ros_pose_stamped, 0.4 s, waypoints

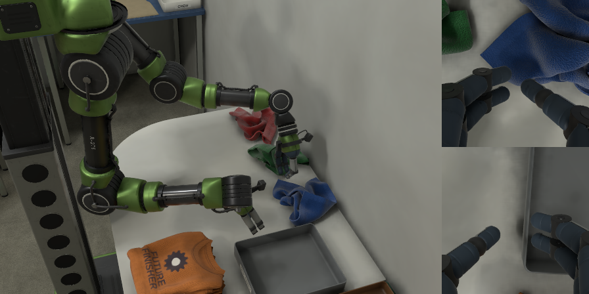R 419 -275 102, 38 0 -93, 16 -99 7, 30, tips 0 -24 146, 12 23 146, -12 23 146. L 601 -103 90, 0 -3 -100, 8 -100 3, 10, tips 0 14 145, 12 -13 147, -12 -13 147. Base. Camera 61 -1103 1152, 23 72 -65, 95 -30 0
right_pose: {position: {x: 0.4192, y: -0.2746, z: 0.1023}, orientation: {x: 0.978, y: 0.084, z: 0.192, w: 0.018}}
right_gripper: {position: 0.0303}
right_thumb: {thumb_x: 0.0000, thumb_y: -0.0241, thumb_z: 0.1457}
right_index: {index_x: 0.0115, index_y: 0.0235, index_z: 0.1464}
right_middle: {middle_x: -0.0115, middle_y: 0.0231, middle_z: 0.1464}
left_pose: {position: {x: 0.6012, y: -0.1032, z: 0.0895}, orientation: {x: 0.999, y: 0.039, z: 0.001, w: 0.016}}
left_gripper: {position: 0.0097}
left_thumb: {thumb_x: 0.0000, thumb_y: 0.0143, thumb_z: 0.1451}
left_index: {index_x: 0.0115, index_y: -0.0125, index_z: 0.1468}
left_middle: {middle_x: -0.0115, middle_y: -0.0126, middle_z: 0.1468}
base: {forward: 0.0000, left: 0.0000, turn_left: 0.000}

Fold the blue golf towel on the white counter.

right_pose: {position: {x: 0.4193, y: -0.2745, z: 0.1023}, orientation: {x: 0.978, y: 0.084, z: 0.192, w: 0.018}}
right_gripper: {position: 0.0305}
right_thumb: {thumb_x: 0.0000, thumb_y: -0.0248, thumb_z: 0.1458}
right_index: {index_x: 0.0115, index_y: 0.0239, index_z: 0.1465}
right_middle: {middle_x: -0.0115, middle_y: 0.0234, middle_z: 0.1464}
left_pose: {position: {x: 0.6161, y: -0.1312, z: 0.1126}, orientation: {x: 0.995, y: 0.016, z: 0.000, w: 0.102}}
left_gripper: {position: 0.0248}
left_thumb: {thumb_x: 0.0000, thumb_y: 0.0217, thumb_z: 0.1461}
left_index: {index_x: 0.0115, index_y: -0.0200, index_z: 0.1468}
left_middle: {middle_x: -0.0115, middle_y: -0.0201, middle_z: 0.1468}
